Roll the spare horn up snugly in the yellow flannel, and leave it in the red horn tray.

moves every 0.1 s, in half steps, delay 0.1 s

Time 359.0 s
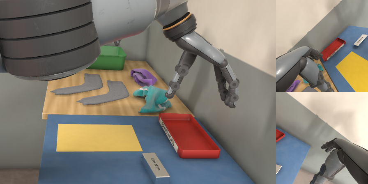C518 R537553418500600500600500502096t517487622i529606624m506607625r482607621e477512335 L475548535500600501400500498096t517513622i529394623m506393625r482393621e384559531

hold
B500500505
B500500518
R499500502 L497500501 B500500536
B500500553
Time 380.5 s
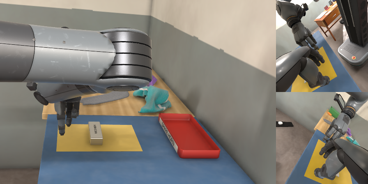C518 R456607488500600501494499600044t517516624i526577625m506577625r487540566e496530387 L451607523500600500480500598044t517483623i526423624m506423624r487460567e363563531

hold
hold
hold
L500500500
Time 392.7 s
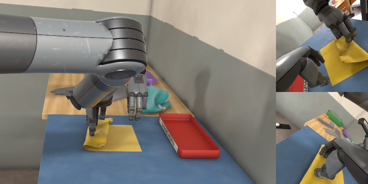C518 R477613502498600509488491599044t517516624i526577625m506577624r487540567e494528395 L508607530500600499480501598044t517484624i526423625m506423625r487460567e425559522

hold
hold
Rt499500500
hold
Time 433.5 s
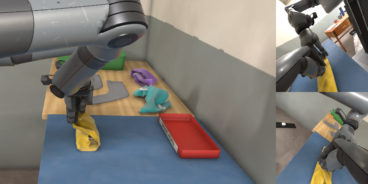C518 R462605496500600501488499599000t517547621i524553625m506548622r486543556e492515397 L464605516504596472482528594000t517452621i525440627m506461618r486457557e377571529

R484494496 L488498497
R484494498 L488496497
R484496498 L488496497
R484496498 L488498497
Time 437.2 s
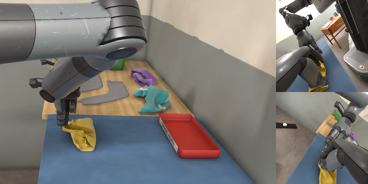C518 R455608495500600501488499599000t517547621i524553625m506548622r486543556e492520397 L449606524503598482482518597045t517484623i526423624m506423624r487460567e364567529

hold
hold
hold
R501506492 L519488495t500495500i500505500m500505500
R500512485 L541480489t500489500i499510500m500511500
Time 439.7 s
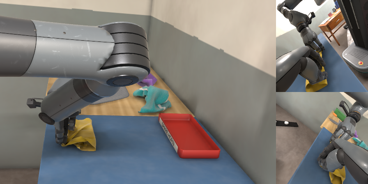C518 R455619487500600501488499599000t517546621i524553625m506548622r486543556e495529391 L454615522502599486481515597016t517469623i525437624m506437625r487460567e367569529

L481510503
L480506502
L478502502
L480502502
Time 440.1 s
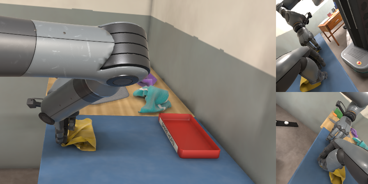C518 R455619487500600501488499599000t517546621i524553625m506548622r486543556e495529391 L449617523502599485481515597016t517469623i525437624m506437625r487460567e364569528

L488500502
hold
hold
L500500500
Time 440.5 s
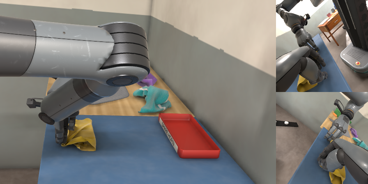C518 R455619487500600501488499599000t517546621i524553625m506548622r486543556e495529391 L447617523502599485482515597016t517469623i525437624m506437625r487460567e361568528

Rt504524487m500489493 L498498499t500503500i500496500m500497500
R500502500t502513494i499490496m500498497r500499502 L498486499t500509500i501491500m500491500
Rt500489501i501509500m500513501r500499505 L499474502t500514500i501486500m500486500
R500504496t499473503i502520500m500525503r500498509 L499470502t500517500i502484500m500484500
R500504494t500471504m500522503r500499508 L502468501t500518500i502483500m500483500
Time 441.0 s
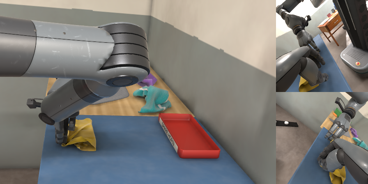C518 R455619487500600501488499599000t517546620i524555625m506550622r487542559e495530391 L446614523502599486481515597033t517478623i526428624m506428625r487460567e361567528

R500502494t500481502i501514499m500515501r500499505 L504468500t500518500i502483500m500483500
R497500492 L506470502500498500500t500518500i502483500m500483500
R489500489 L508476501500492500500t500516499i502484499m500483500
R485494485 L513482501502482501500t500512498i501488499m500487500
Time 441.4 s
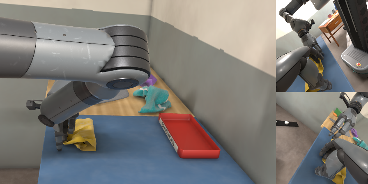C518 R455619485500600501488499599039t517519624i526574625m506574624r487540566e495531390 L447608524502599486481514597078t517500624i528406625m506406625r487460567e361565529

R489476480 L517486501504472502500e487490501
R499460476 L521488502504466502500
R513452469 L525490502504462502500t500502500
R525450460 L530490501504460502500
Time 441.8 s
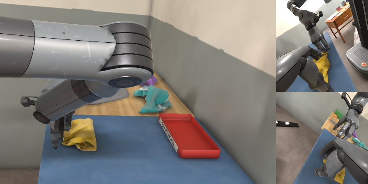C518 R453615481500600501488499599040t517518624i526575624m506575624r487540567e496528386 L451604524504599488463512592096t517512622i529394623m506393625r487460567e359564530

R542450446e505434440 L530492499504460502500
R555452434e501426425 L530492499506460502500
R562454428e492424419 L529492497506458502500
R564456429 L529494492504460502500
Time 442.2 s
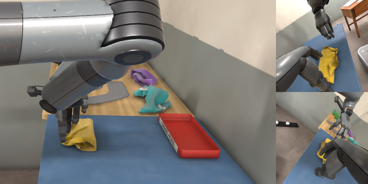C518 R461604470500600501488499599041t517518624i526575624m506575624r487540567e498514372 L458602524505600493436509577096t517513622i529394623m506393625r487460567e356563529

R573460433 L527498487502460501500
R580468437 L526500485502462501500
R581474445 L525502482502464501500
R578480452 L524504479500464500500
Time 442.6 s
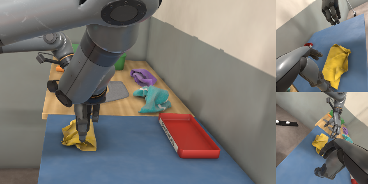C518 R476595455499600502488498599041t517518624i526575624m506575624r487540567e492498357 L464602522505600496416506554096t517513622i529394623m506393625r487460567e354563528

R566484464 L522504479500464500500
R547488476 L522504479500464500500
R525492486 L522502479500464500500
R509498495 L524502478500464500500
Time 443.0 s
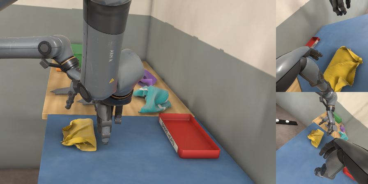C518 R490591447499600502488498599041t517518624i526575624m506575624r487540567e483481360 L469603517506600498405506529096t517513622i529394623m506393625r487460567e355565527

L525504476500466500500
L522504477502466501500
L521502480502466501500
L521502480500470500500
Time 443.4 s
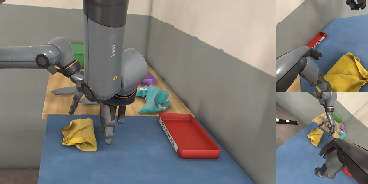C518 R491591446499600501488499599041t517518624i526575624m506575624r487540567e481479362 L474603512505600500400505503096t517513622i529394623m506393625r487460567e359571525

L517502485500476500500
L511502489500482500500
L507500494
L501500498500498500500
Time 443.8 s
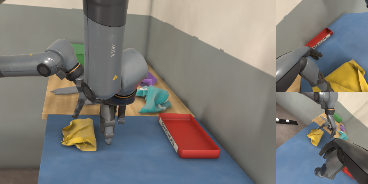C518 R491591446499600501488499599041t517518624i526575624m506575624r487540567e481479362 L477604509505600501401505484096t517513622i529394623m506393625r487460567e364577522

hold
hold
L499508519
L500516537
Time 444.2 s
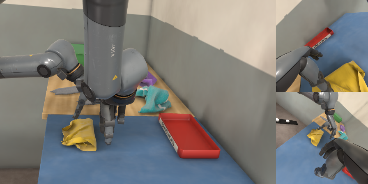C518 R491591446499600501488499599041t517518624i526575624m506575624r487540567e481479362 L478604509506600501402506483096t517513622i529394623m506393625r487460567e364577522

L499520540
L496520535
L497522523
L498524510
